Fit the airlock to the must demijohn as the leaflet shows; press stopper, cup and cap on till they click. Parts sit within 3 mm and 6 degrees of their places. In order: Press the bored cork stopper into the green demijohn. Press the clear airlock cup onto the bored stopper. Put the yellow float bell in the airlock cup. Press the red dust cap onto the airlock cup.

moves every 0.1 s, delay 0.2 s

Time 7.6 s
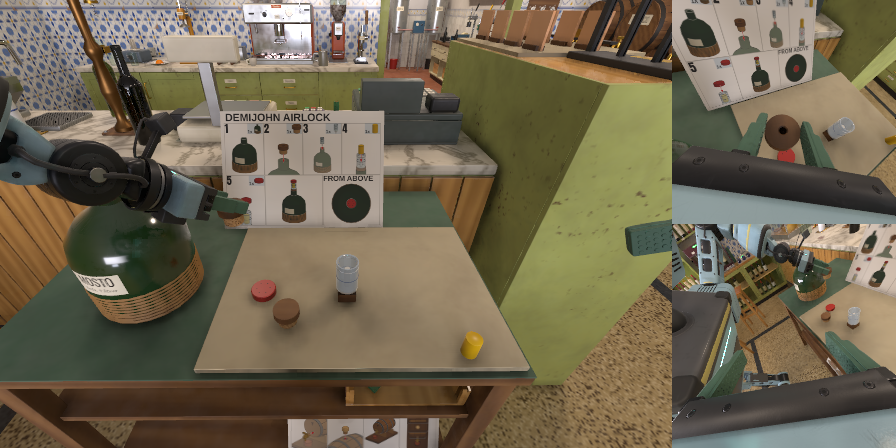C536 R547531278412543519530520593110e621575242 L455567360547559566582499442046e396487276 E515536

L469484492500488500500e493489474
L469483492500488500500e492491473
L467483491500487500500e492493471
L464482490500486500500e492494469
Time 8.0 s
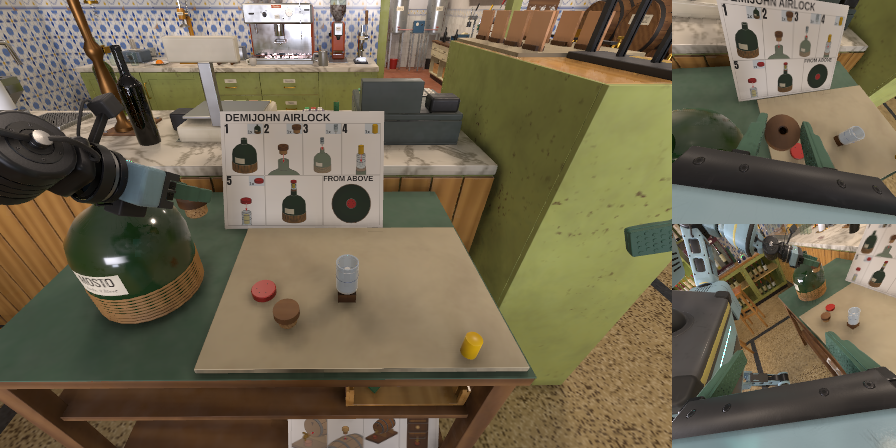C536 R547531278412543519530520593110e621575242 L441560357534559574591500459046e395480264 E515536

L461480488500486500500e491494467
L456479486499485500500e490496465
L452479486499485501500e489499463
L452481485500486501500e489502465
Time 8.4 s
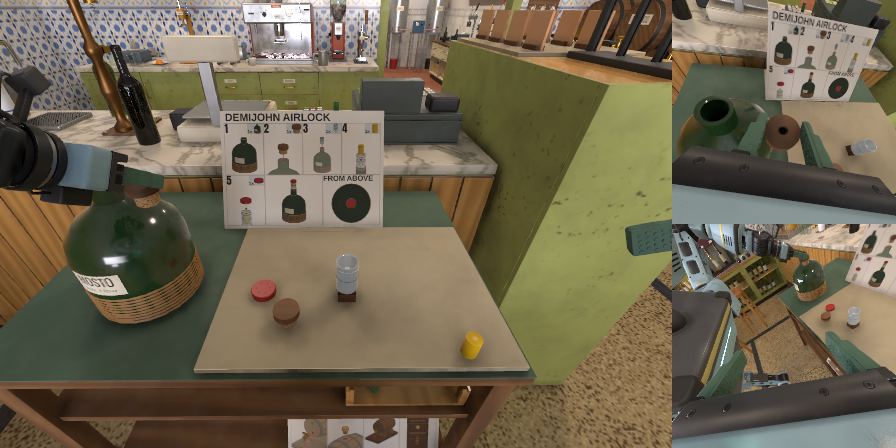C536 R547531278412543519530520593110e621575242 L425551352518558579598500478046e390478251 E515536

L458484487500489500500e490504470
L469489490500492500500e489506479
L480495494500495500500e491507487
L491498498e495504495
